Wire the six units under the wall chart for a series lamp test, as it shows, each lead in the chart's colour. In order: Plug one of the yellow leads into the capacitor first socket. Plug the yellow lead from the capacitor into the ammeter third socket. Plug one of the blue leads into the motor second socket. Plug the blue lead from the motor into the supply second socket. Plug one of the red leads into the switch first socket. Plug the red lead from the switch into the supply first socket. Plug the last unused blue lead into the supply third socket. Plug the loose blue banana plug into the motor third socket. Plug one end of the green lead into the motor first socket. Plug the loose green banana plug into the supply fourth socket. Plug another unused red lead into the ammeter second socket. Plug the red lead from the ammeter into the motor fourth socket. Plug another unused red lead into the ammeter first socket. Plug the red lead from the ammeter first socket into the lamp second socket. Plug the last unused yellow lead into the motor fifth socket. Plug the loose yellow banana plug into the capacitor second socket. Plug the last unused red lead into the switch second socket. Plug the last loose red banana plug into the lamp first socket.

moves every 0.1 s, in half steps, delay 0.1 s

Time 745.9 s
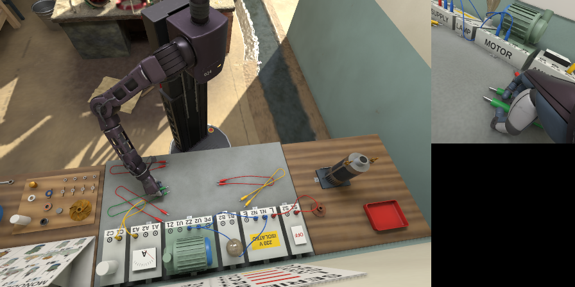C563 R443755315539592500535486407008t515524590i515552592m505537562r492533556l482533550e398669375

Rt500503500i500495500
Rt500503500
Rt500503500i500496500
Rt501509495i502492495m500500499r500500499l500500499
Rt502519488i504483487m500500497r500500497l500500498
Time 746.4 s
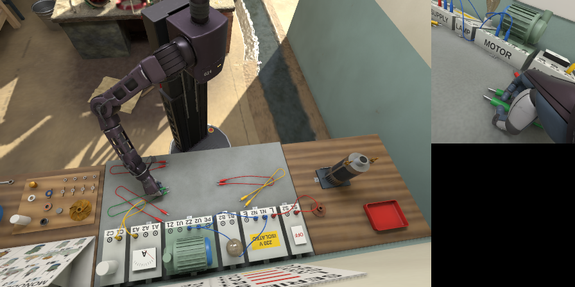C563 R443755315539592500535485407003t515527591i515547592m505537562r492533556l482533550e398669375

Rt504526480i506478480l501500498
Ri505478481m500500497l501500498
Rt501515491i502488492m501500500l501500500
Rt499500499i500501501m500500502r500500502l499500501
Rt499498499i500503501m500500502l500500501
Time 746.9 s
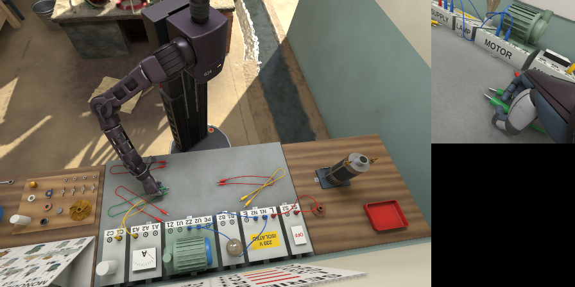C563 R443755315539592500535486407002t515527592i516546590m505537559r492533553l483533548e398669375

Rt500496499i500506501l500500501
Rt499489499i499514501m500500501
Rt499489500i498518501l500500501
Rt498493500i497518501m500500501
Rt499498500i497512500m500500501
